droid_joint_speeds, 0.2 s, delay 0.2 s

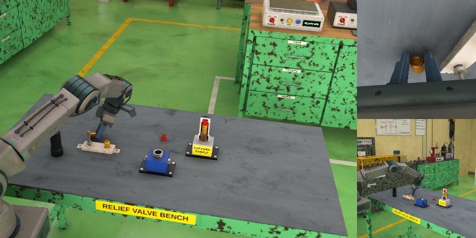R joints 31 70 26 52 -3 74 -120, 683 -152 18, -10 41 -91, -98 -22 1, 23. Torso joints 549. Camera -742 -532 955, 86 4 -51, 7 -100 5

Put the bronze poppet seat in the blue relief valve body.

[0.03, -0.28, -0.01, 0.19, -0.01, 0.00, 0.08, 1.00, 0.000]
